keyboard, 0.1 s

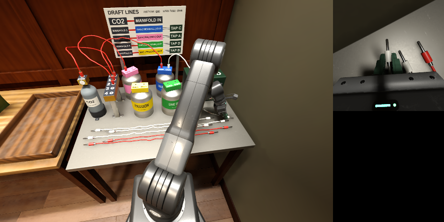R 384 680 631, 48 87 -13, -26 0 -97, 15. Base. Head -2 45. Camera 697, 0 71 71, 100 0 0

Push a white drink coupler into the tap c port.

> a3 r18 w3 i1 j1 x15
